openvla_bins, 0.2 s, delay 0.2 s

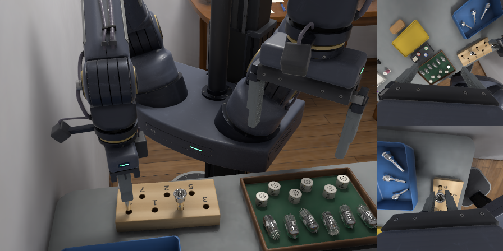R -116 115 706, 0 80 60, -28 -57 77, 25. L 142 8 511, 0 80 59, -83 -33 44, 110. Camera 605, 0 -81 -59

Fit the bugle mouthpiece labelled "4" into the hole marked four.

128 133 131 128 128 128 27 128 128 128 128 128 128 255
